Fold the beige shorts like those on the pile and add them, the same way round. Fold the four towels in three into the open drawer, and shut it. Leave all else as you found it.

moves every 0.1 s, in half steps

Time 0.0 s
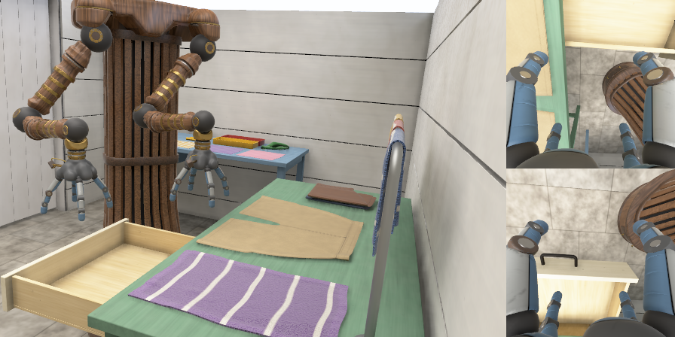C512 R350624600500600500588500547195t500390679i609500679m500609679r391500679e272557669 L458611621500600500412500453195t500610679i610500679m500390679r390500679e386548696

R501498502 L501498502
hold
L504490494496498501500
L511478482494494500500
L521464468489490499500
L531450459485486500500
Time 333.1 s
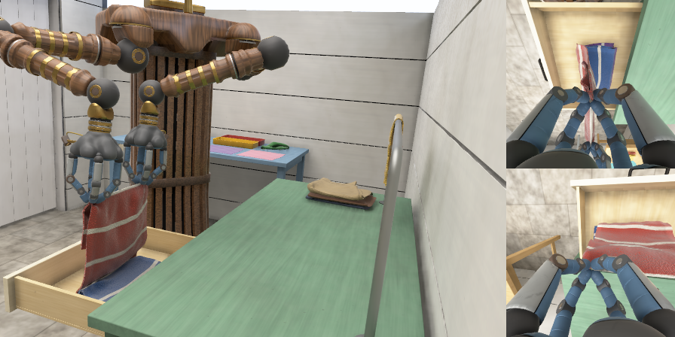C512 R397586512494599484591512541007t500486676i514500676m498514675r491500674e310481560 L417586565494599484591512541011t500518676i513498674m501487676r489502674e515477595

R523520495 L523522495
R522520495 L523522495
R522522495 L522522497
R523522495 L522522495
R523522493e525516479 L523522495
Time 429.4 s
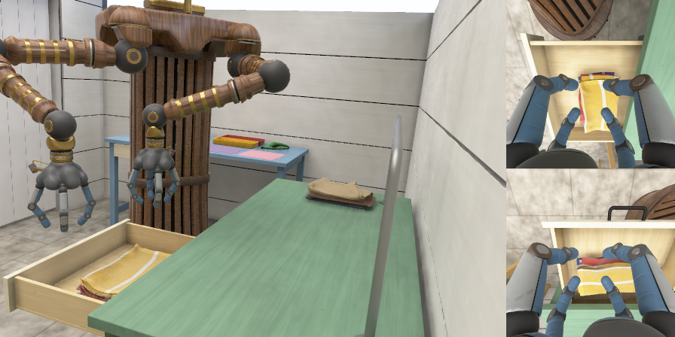C512 R367610530500600500591500541070t500455679i544500679m500545679r456500679e290492581 L421605581500600500591501541070t500545679i545500679m500456679r456500678e517496595

B476478484
B466470479
B459464474
B455460471
B455459470
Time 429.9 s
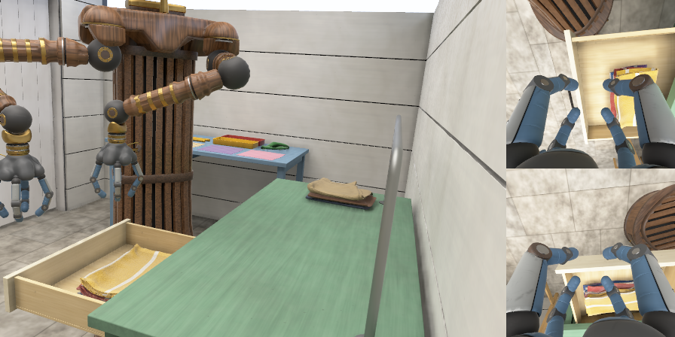C512 R330611544500600500594500534070t500455679i544500679m500545679r456500679e258492602 L388605590500600500594500533070t500545679i545500679m500455679r456500678e485496596

B456461471
B459464473
B465469476
B473476481
B483484488
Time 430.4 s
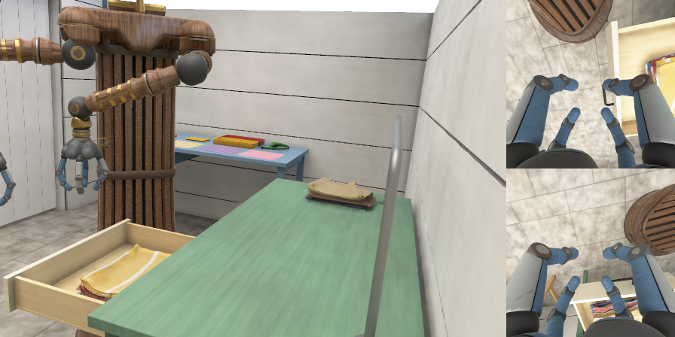C512 R289611564501600500597499524070t500455679i544500679m500545679r456500679e224492626 L351605604500600499597500524070t500545679i545500679m500455679r456500678e450495600

B493493495
hold
hold
hold
hold
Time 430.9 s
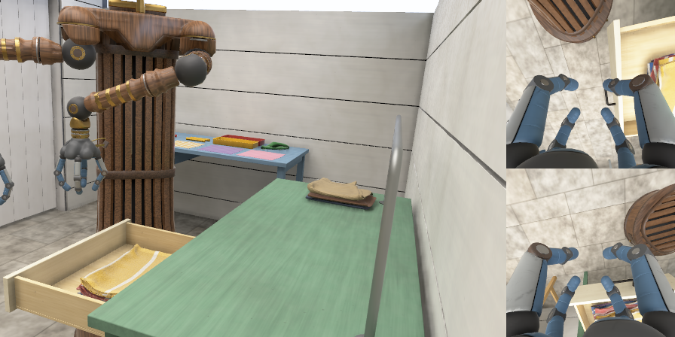C512 R289611564500600500597500524070t500455679i544500679m500545679r456500679e222492628 L351606603500600500597500524070t500545679i545500679m500455679r456500678e448496600

hold
hold
hold
hold
hold
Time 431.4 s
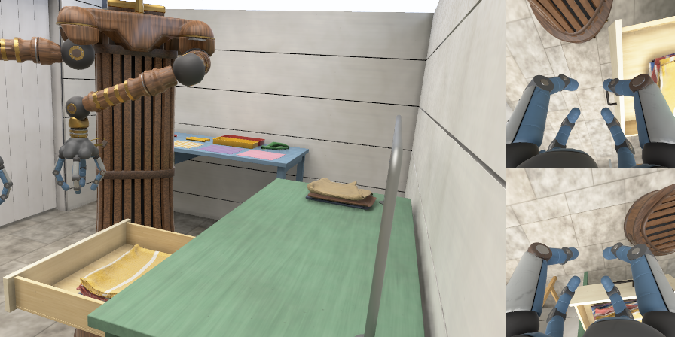C512 R288611564500600500597500524070t500455679i544500679m500545679r456500679e221492629 L350605604500600500597500523070t500545679i545500679m500455679r456500678e447496600

R513512494496502495500t500502500i497500500m500497500r502500500 L532488500500490500500
R525526486494504489500t500505500i495500500m500495500r505500500 L561478501500480500500
R531532484494506487500i495500500m500495500 L578474500500476500500e576476509
R531532484494506487500t500505500i494500500m500494500r505500500 L582476501500474500500e573474512
R531534484494506487500t500504500i494500500m500494500r505500500 L583478503500474500500
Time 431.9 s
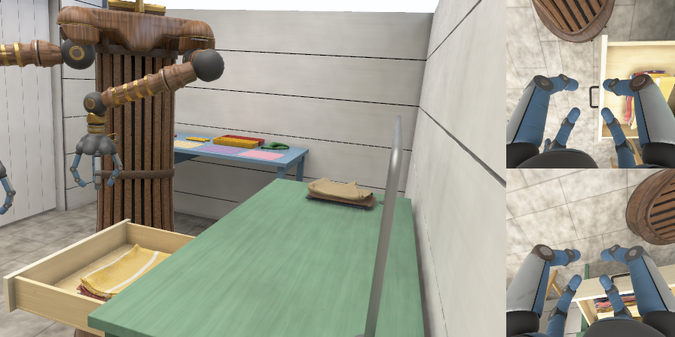C512 R295618559510599496598491520058t500461679i539500679m500539679r461500679e222501629 L368600603500600499591501542070t500545679i545500679m500455679r456500678e462491602

R529534484492504488500t500504500i494500500m500494500r505500500 L583478505502476499500
R527534485491504486500t500504500i494500500m500494500r505500500 L586480506502476499500e579482525
R527532487491506486500t500504500i494500500m500494500r505500500 L588480507500476500500e579478529
R527532485492506488500t500504500i494500500m500494500r505500500 L589482509499476498500e577478532
R529532484494506487500t500504500i494500500m500494500r505500500 L592482510501476497500e579482537
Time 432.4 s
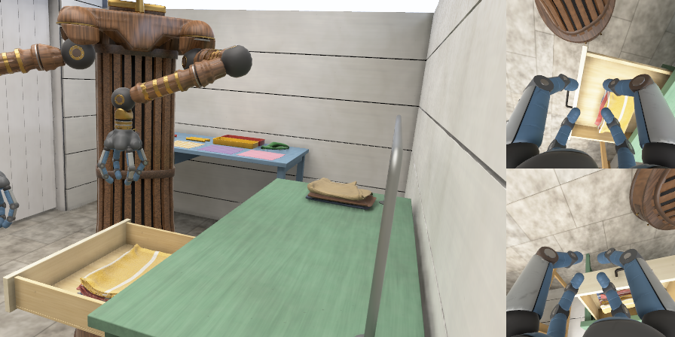C512 R303628554522597488597480516043t500467679i530500679m500530679r468500679e223514632 L391595605500600499579501562070t500545679i545500679m500455679r456500678e486485610

R527534485494506487500t500504500i494500500m500494500r505500500 L594484510502476499500e584480544
R527534487492504488500t500504500i494500500m500494500r505500500 L595486514500476500500e581480549
R527530487492504488500t500504501i494500500m500494500r505500500 L595484515500474500500e579476555
R527532487493506485500t500505500i494500499m500494499r506500499 L598486517502474499500
R525532488491506486500t500505500i494500499m500494499r506500500 L598488519502476499500
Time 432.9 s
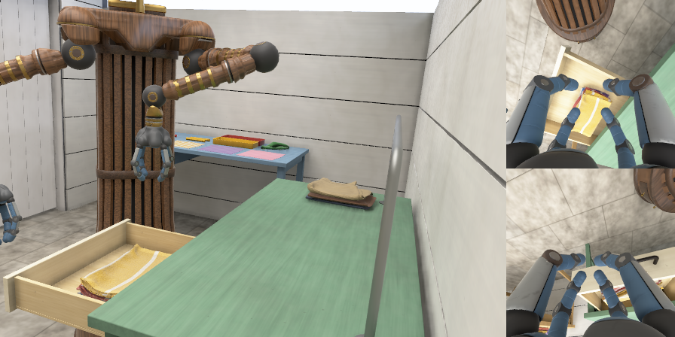C512 R311638549533593482594469513028t500474679i522500679m500522679r475500679e226526634 L418591608499600500562501579070t500545679i545500679m500455679r456500678e510479625

R525530488492506488500t500506500i494500500m500494500r505500500 L597488519499476498500e573478569
R525530488494506487500t500505500i495500500m500495500r505500500 L597488521499476498500e568474573
R527528487494506487500t500505500i495500500m500495500r505500500 L597488521502476499500e565472578
R527528487492504488500t500506500i494500500m500494500r505500500 L600490522502476499500e563478585
R528528489492504488500t500505500i494500500m500494500r505500500 L601492526500476500500e559476590
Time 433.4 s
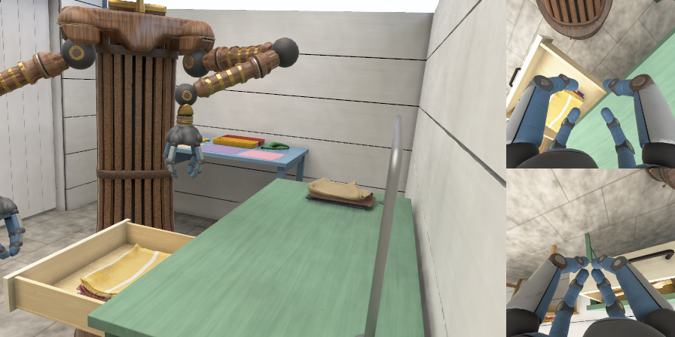C512 R318646545543587475590458511013t500482679i514500679m500514679r482500679e231537637 L444588613499600500542500591070t500545679i545500679m500455679r456500678e529473647

R528526489492506488500t500505500i494500500m500494500r506500500 L600494529500476500500
R526522490494506487500t500506499i494500499m500494499r506500499 L598492529499476498500
R526522490494506487500t500505500i493500499m500493499r506500500 L596494530499474498500
R528522489492506488500t500505500i494500499r506500500 L596494530500474500500e532476593
R528522489492506488500t500506499r506500499 L595494533502476499500
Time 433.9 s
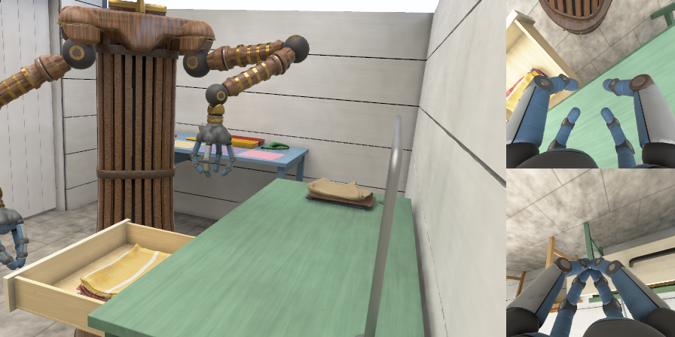C512 R326653541551579467585448509004t500487680i511500681m499511681r487500681e236547640 L471586621499600499520501598070t500545679i545500679m500455679r456500678e543467675

R530520488494506487500t500507499r507500498 L595494534502476499500
R530518488494506487500t500506497i491500495m501490495r508500496 L594496537500476500500e518482595
R530516490492506488500t500506496i490500494r509500495 L592498538499476498500e511480587
R530514490494504487500t500506496r510500495 L589498541499476498500e506482582
R530512490493504485500i490500495 L585498542500474500500e504486583
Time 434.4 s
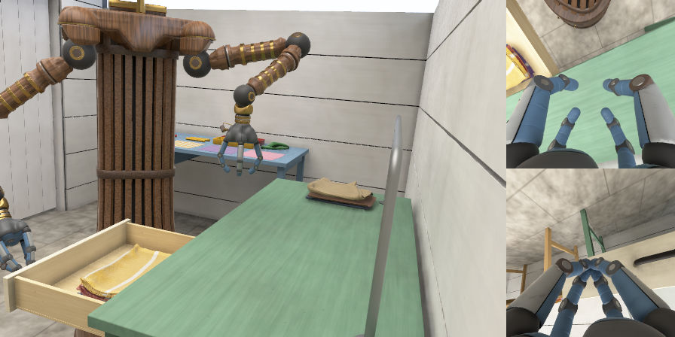C512 R334657538559570460579439509002t500489680i511500681m500511681r489500681e242556642 L496586631500600500497500600070t500545679i545500679m500455679r456500678e547461701

R530510490493506485500t500506497i491499495m500491495 L583498543500474500500e500488580
R529510491494506487500m499491495r509500495 L577498538500478500500e497490570
R517504494 L546498525500486500500
R504500499497502499500 L516498510
Rt500505497i492499495m499492495r508500496
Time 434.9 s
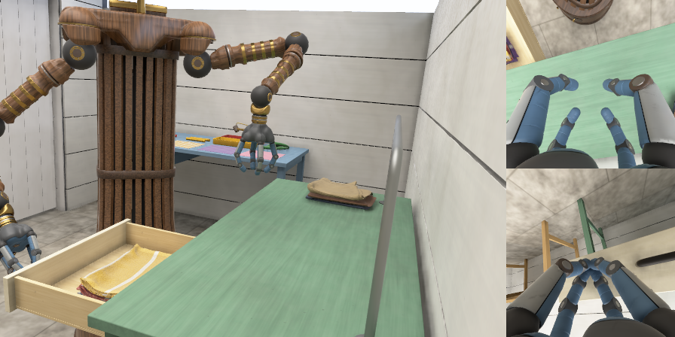C512 R340659536562564456574434509002t500488680i511500681m500510681r489500681e247563644 L509586637499600500483500599070t500545679i545500679m500455679r456500678e547459717

hold
Rr508499496
hold
R504498501
R510498499m498493496
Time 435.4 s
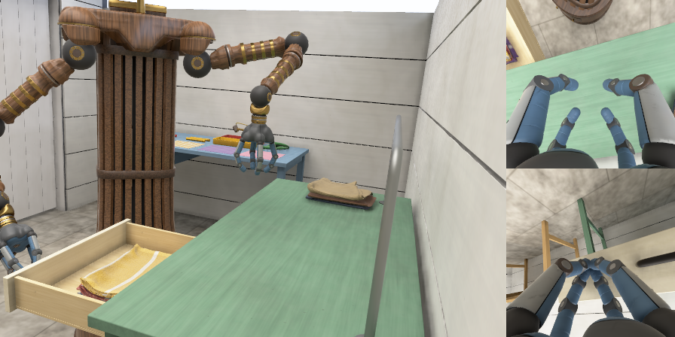C512 R340659536562564456574434509003t500488680i511499680m499510680r489499681e247563644 L509586637499600500483500599070t500545679i545500679m500455679r456500678e547459716

R515500495499500498500t500505497
R515500495i493499496
R515498495499500498500m499493496r507499496
R513496496497500499500t500505497
R511498496497500499500
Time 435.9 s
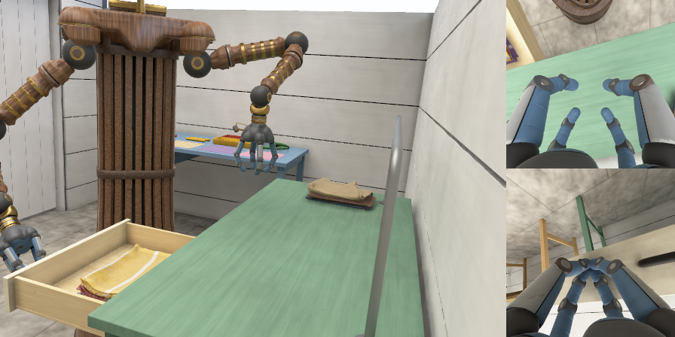C512 R344659534563563455574433509002t500487680i511499680m499509679r488498680e249564642 L509586637499600500483500599070t500545679i545500679m500455679r456500678e547459716

R516498497t500505497i493500496
R519500494499500498500r507500496
R525500492m498497498
R529500491497500499500i493501496
R530500490497500497500m498499499r507501496
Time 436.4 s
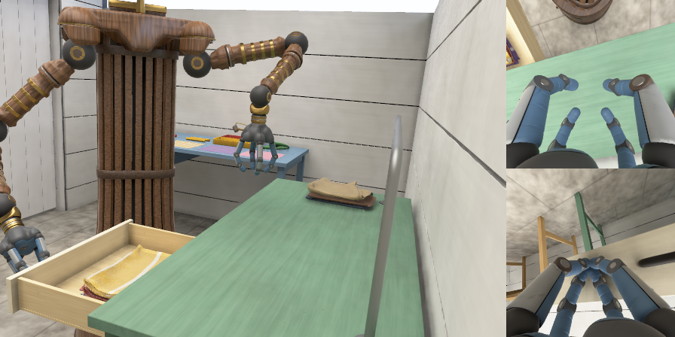C512 R348659532564562454573432510000t500486680i512498681m499506677r488496680e251566641 L509586637499600500483500599070t500545679i545500679m500455679r456500678e547459716

R532500490t500505497i493500496
R534500489499500496500r506500496
R536500488
R536500488497500497500i494500496m497500499
R536500488
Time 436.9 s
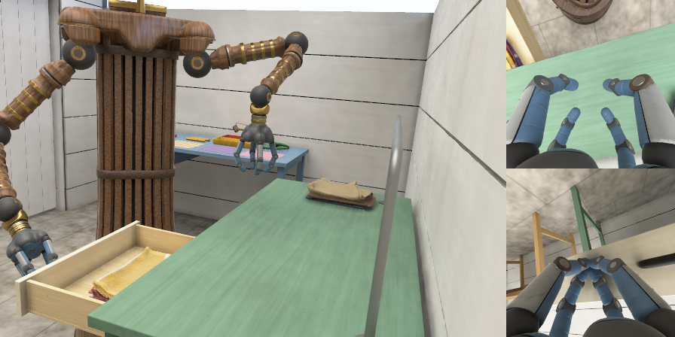C512 R356659530566559453571430511000t500486680i512497680m499505676r488496680e256569638 L509586637499600500483500599070t500545679i545500679m500455679r456500678e547459716

R536500488497500497500
R536498488t500505497r506500497
R537498490497500497500
R537498490m498500500
R536498488499500496500i494500497r505500497
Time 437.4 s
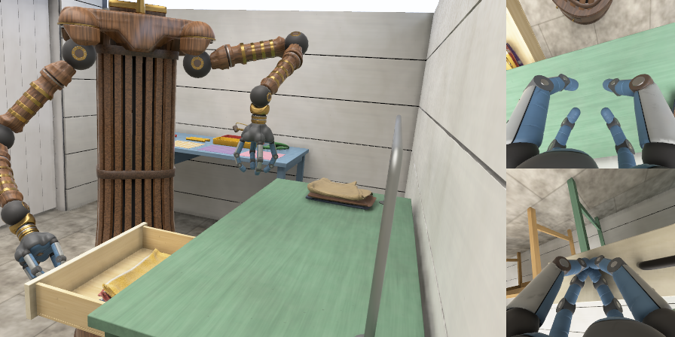C512 R364659527567557452569429512000t500486680i512497680m499506676r488495679e260572635 L509586637499600500483500599070t500545679i545500679m500455679r456500678e547459716

R536498488499500496500t500505497m498501500
R536498488497500497500
R537498490497500497500i495500497m499501500
R536498488497500497500
R536498488497500497500t500505497
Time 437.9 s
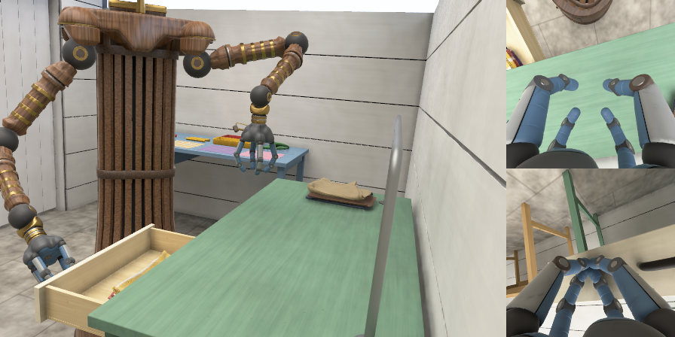C512 R372659523568554452567427514001t500486679i512497679m499506675r488495679e266574632 L509586637499600500483500599070t500545679i545500679m500455679r456500678e547459716

R537498490497500497500
R535496491497500497500
R537496490497500497500r504501497
R536498488499500496500t500505497
R536498488499500496500
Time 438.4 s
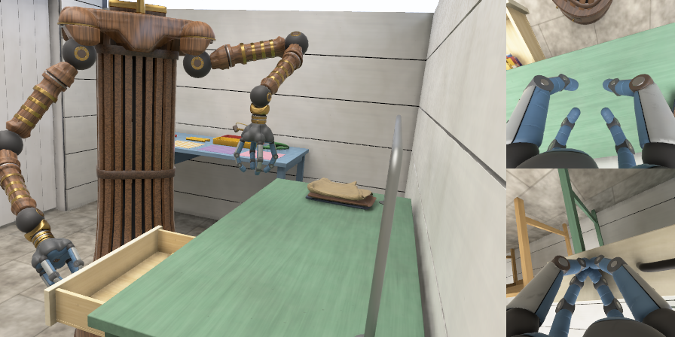C512 R380659521570552451566426515001t500486679i512496679m498506675r487495679e272577629 L509586637499600500483500599070t500545679i545500679m500455679r456500678e547459716

R533496491497500497500
R527496493t500504498
R520496496
Ri496501498
hold
hold
Ri496502498m500501501
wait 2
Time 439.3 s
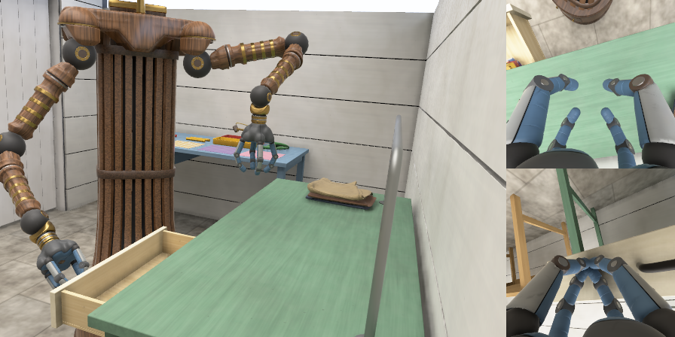C512 R384659519570551450565426515001t500485679i512496679m498506675r487495679e275578627 L509586637499600500483500599070t500545679i545500679m500455679r456500678e547459717

Rr504500498
R506496500499500498500
hold
Rt500504497m500502500
hold
Ri497502498
Rt500504498
Rm500501501
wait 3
Rt500503498
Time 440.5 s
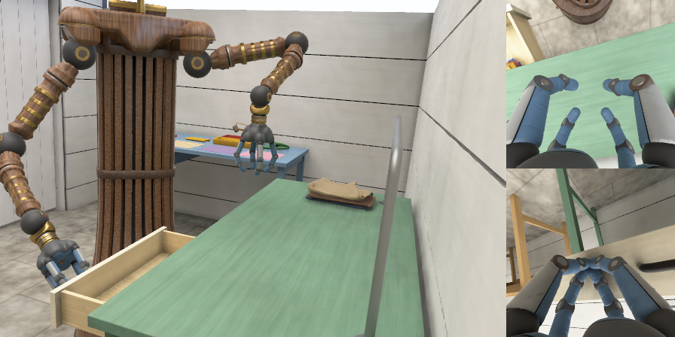C512 R384659519570551450565426515002t500485678i512496679m499506675r487495679e275578627 L509586637499600500483500599070t500545679i545500679m500455679r456500678e547459717

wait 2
Ri497503498
Rm499501501
R504498501499500498500
R506498500
R512498498499500498500
R520498496497500497500
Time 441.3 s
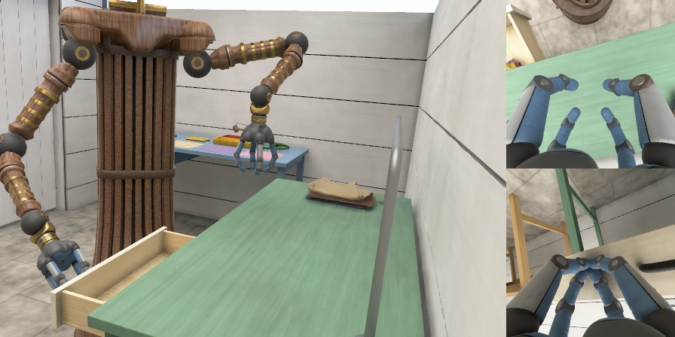C512 R385659519571550450564425516002t500485678i512496678m499506675r487495678e276578628 L509586637499600500483500599070t500545679i545500679m500455679r456500678e547459716

R527498493
R531498492497500497500
R535498491496500495500
R537498490498500494500
R535498491496500495500r504501498
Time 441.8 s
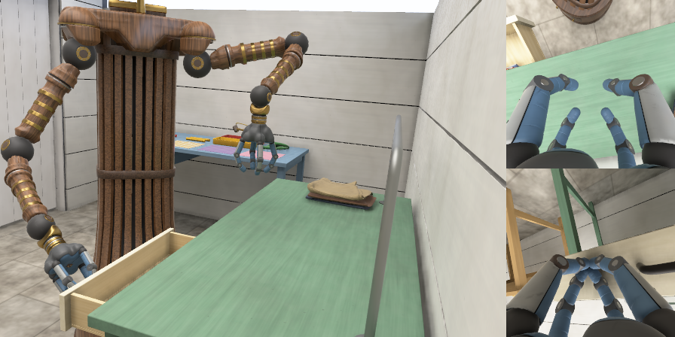C512 R392659516572547449562423518002t500485678i512496678m499506675r487495678e283582627 L509586637499600500483500599070t500545679i545500679m500455679r456500678e547459716

R535498491496500495500
R535500491496500495500
R537500490496500495500
R537498490496502495500
R535498491496502495500i497502499
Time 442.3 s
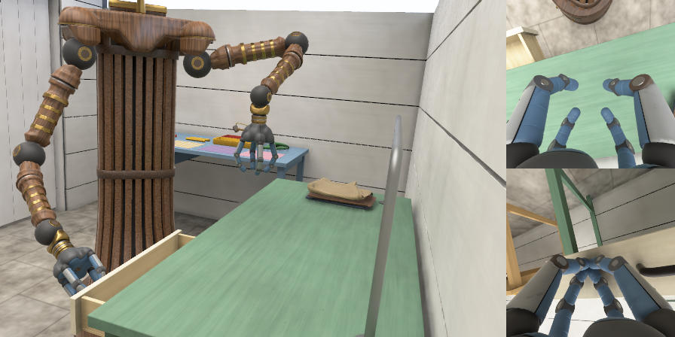C512 R400659513574542448559422520002t500485678i512496678m498507675r487495679e293586628 L509586637499600500483500599070t500545679i545500679m500455679r456500678e547458716

R535498491496500495500
R534498489496500495500
R534498489496500495500m499500500
R534498489496500495500
R535498491496502495500
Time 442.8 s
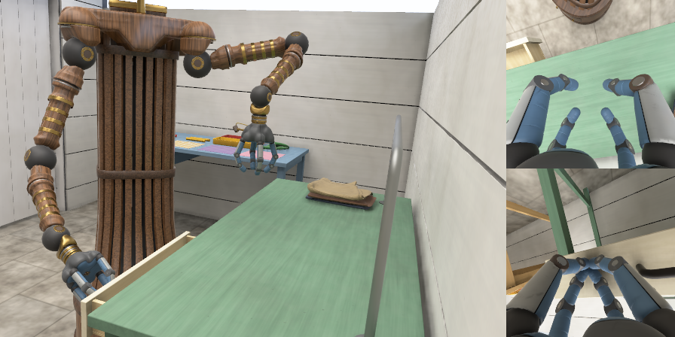C512 R407660510576538447556420522003t500485678i511496678m498507676r487495679e303589628 L509586637499600500483500599070t500545679i545500679m500455679r456500678e547458716

R535500491
R535498491497500497500i498503499
R532498490496500495500
R534500489496500495500
R535498491496500495500
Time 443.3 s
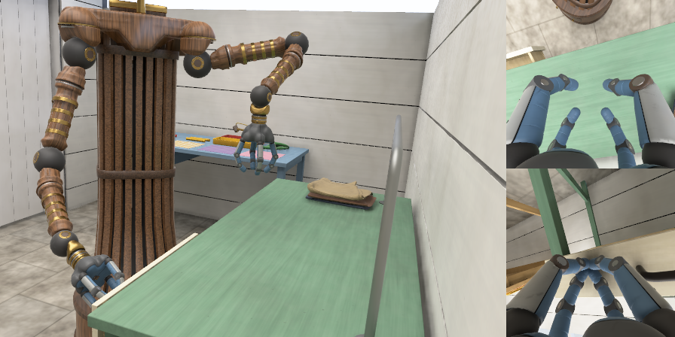C512 R416660507577534446553419524003t500485678i511497677m498508676r487496679e313589626 L509586637499600500483500599070t500545679i545500679m500455679r456500678e547458716

R535498491496502495500t500502498
R532498490496502495500
R532498490496500495500
R532496490
R530496490497500497500m500499500
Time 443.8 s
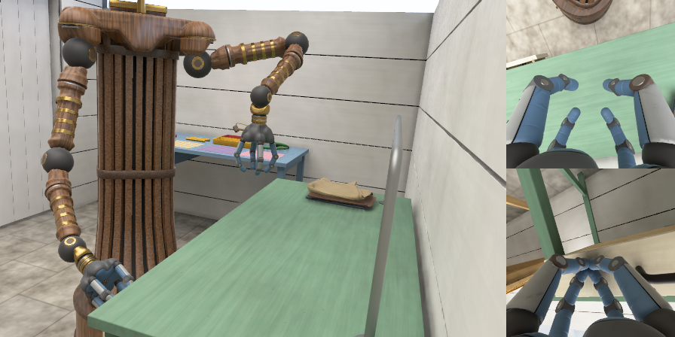C512 R424660504578530445550417526004t500485677i510497677m498508676r487495679e322588622 L509586637499600500483500599070t500545679i545500679m500455679r456500678e547458716

R527496491i499503500
R521496493499500496500
R518496496
R512496498
hold
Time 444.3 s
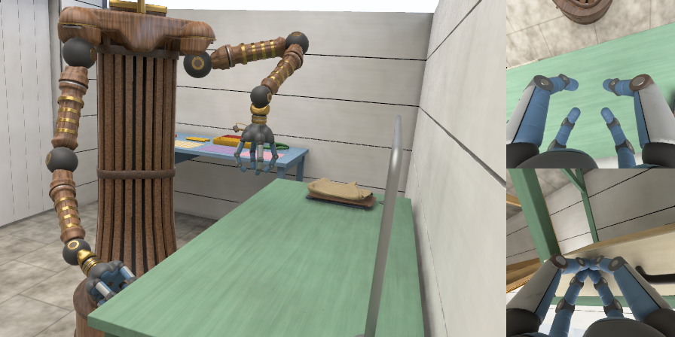C512 R427660503579528445548417527003t500485677i510497677m498508676r487495679e327587620 L509586637499600500483500599070t500545679i545500679m500455679r456500678e547458717

hold
hold
hold
hold
Ri499504500
hold
hold
hold
hold
hold
Rt500503499
hold
hold
hold
hold
hold
Ri499504500
hold
hold
hold
hold
Ri499505500
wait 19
R508496499i498505500
R512496498
R514494498
R514494498i499505500
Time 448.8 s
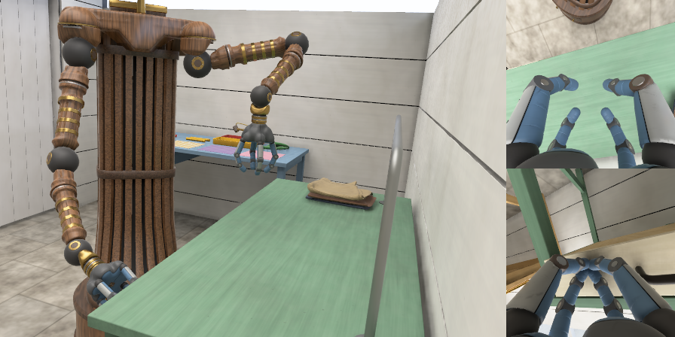C512 R429661503578528445549417527004t500485678i510497677m497508676r487496679e328587619 L509586637499600500483500599070t500545679i545500679m500455679r456500678e547458717

R513494496
R511494496
R512494498t500503499
R512494498
R511494496498500501500
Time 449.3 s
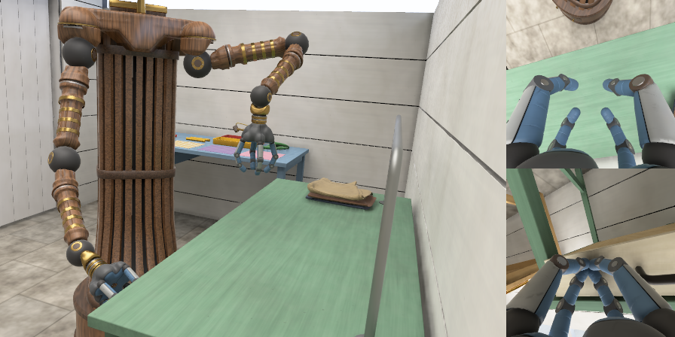C512 R431661502578528445549417526003t500485678i510498677m497508676r487496679e330586618 L509586637499600500483500599070t500545679i545500679m500455679r456500678e547458717

R511494496
hold
R506494500499500498500m500499499
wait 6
Ri498505499
hold
hold
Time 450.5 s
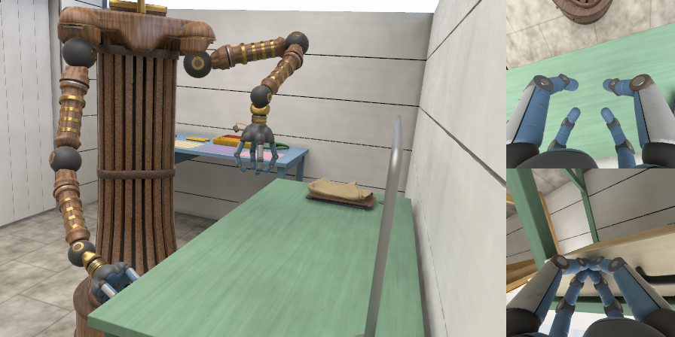C512 R432661502578528444549417527004t500485678i510498677m497509676r487496679e332586617 L509586637499600500483500599070t500545679i545500679m500455679r456500678e547458717

R508494499
R512494498
R513492496i499506500
R517492494
R519492494
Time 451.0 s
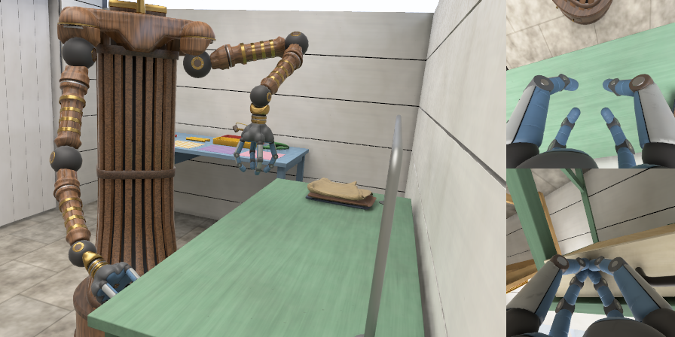C512 R432661502578528444549417527003t500485678i509498676m497508676r487495679e333585617 L509585637499600500483500599070t500545679i545500679m500455679r456500678e547458716

R520492491
R524492490
R526492490e536484482
R529492486e541484483
Rm500500501e536484480
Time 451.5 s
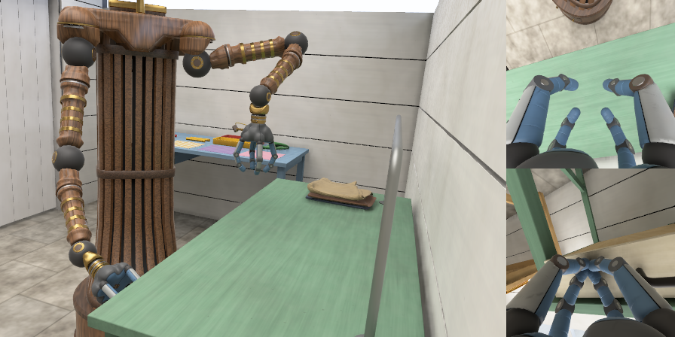C512 R432661501578528444549417526003t500485678i508498675m497508675r487495678e335585617 L508585637500600500483500599070t500545679i545500679m500455679r456500678e547459716

R530490488m500500501
hold
Rm500501501r503502499
Ri501506502
Rt500504498
hold
Ri502506502
Ri502505502r503504499
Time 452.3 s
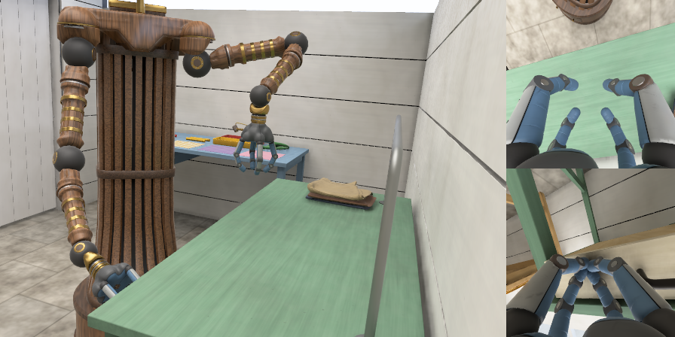C512 R433661501578528443549417526003t500483679i507497674m495506674r487493677e335585617 L509585637500600500483500599070t500545679i545500679m500455679r456500678e547459716

hold
hold
hold
Rt500505498
Ri502505503
Rr503505500
Ri502504503
hold
Rm500501502
hold
hold
Rr502506500
Ri503504502
Ri503503502
hold
Rr502507500
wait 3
Ri502503503
Rt500505498r502508500
R527490491i502502503
R511490496499494503500
R492488502500492506500t500505497
